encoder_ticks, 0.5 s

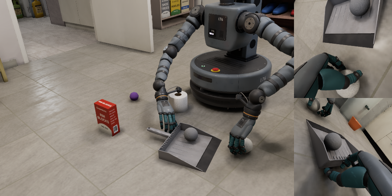R joints 49 7 -74 47 99 -28 -67, 512 81 30, 19 20 -96, 29 92 25, 33, tips 58 38 118, 21 78 126, 4 95 125, -13 79 122, -28 67 109. L joints 11 73 -42 92 61 -39 5, 364 397 33, -21 17 -96, -94 22 25, 34, tips 58 -38 118, 21 -78 125, 4 -95 125, -12 -79 122, -27 -67 109. Torso joints 25. Camera 1170 962 762, -47 -76 -45, -83 56 -8
2608,2132,1209,2582,3173,1731,1290,33,58,38,118,21,78,126,4,95,125,-13,79,122,-28,67,109,2171,2880,1571,3092,2737,1607,2103,34,58,-38,118,21,-78,125,4,-95,125,-12,-79,122,-27,-67,109,25

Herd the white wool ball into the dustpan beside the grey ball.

2609,2133,1208,2585,3171,1732,1294,33,58,38,118,21,78,126,4,95,125,-14,79,123,-28,67,109,2154,2829,1619,3127,2506,1438,2652,34,58,-38,117,21,-78,125,4,-94,125,-12,-78,122,-28,-67,109,24
